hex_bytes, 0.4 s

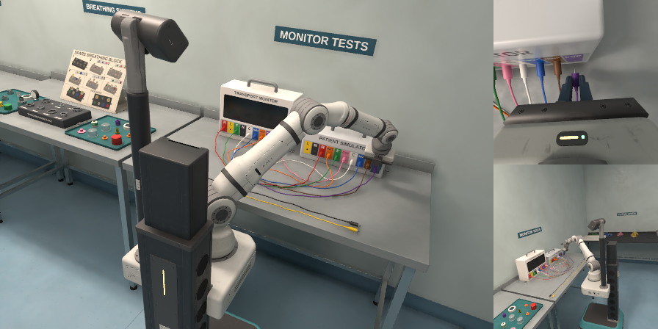R 583 678 1287, 18 91 38, 90 0 -43, 13. Base. Camera 1557, 3 47 88, 100 -7 0

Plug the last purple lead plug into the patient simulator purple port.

88880A847800800800FFF800800800
